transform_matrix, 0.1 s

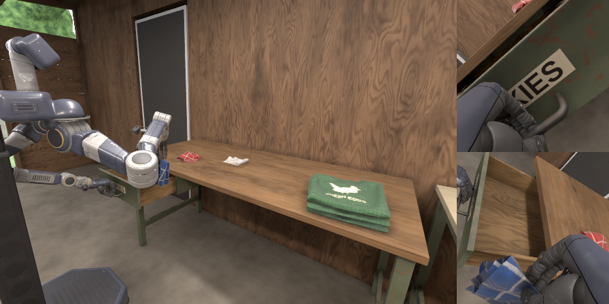R 423 -188 921, 0 0 -100, 41 91 0, 0, tips 16 41 122, 21 56 125, 4 57 124, -12 53 122, -27 55 109. L 318 134 671, 39 1 -92, -92 1 -39, 0, tips 18 -44 122, 17 -58 125, 4 -57 125, -12 -59 122, -26 -56 109. Base. Camera -144 -1081 1243, 76 60 -26, 63 -78 2
right matrix: -0.911 0.413 0.001 0.423 0.413 0.911 0.001 -0.188 -0.001 0.001 -1.000 0.921; gripper: 0.000; thumb: 0.016 0.041 0.122; index: 0.021 0.056 0.125; middle: 0.004 0.057 0.124; ring: -0.012 0.053 0.122; little: -0.027 0.055 0.109
left matrix: -0.006 -0.920 0.392 0.318 -1.000 0.012 0.012 0.134 -0.016 -0.392 -0.920 0.671; gripper: 0.000; thumb: 0.018 -0.044 0.122; index: 0.017 -0.058 0.125; middle: 0.004 -0.057 0.125; ring: -0.012 -0.059 0.122; little: -0.026 -0.056 0.109
base: 0.000 0.000 0.000

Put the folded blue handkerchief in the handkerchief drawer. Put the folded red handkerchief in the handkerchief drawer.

right matrix: -0.911 0.413 0.003 0.422 0.413 0.911 0.000 -0.188 -0.002 0.002 -1.000 0.922; thumb: 0.016 0.046 0.120; index: 0.021 0.053 0.123; middle: 0.004 0.056 0.124; little: -0.027 0.055 0.110
left matrix: 0.011 -0.923 0.385 0.304 -1.000 -0.010 0.004 0.138 0.000 -0.385 -0.923 0.673; thumb: 0.018 -0.064 0.113; index: 0.020 -0.044 0.120; middle: 0.004 -0.050 0.122; ring: -0.012 -0.055 0.120; little: -0.027 -0.054 0.109
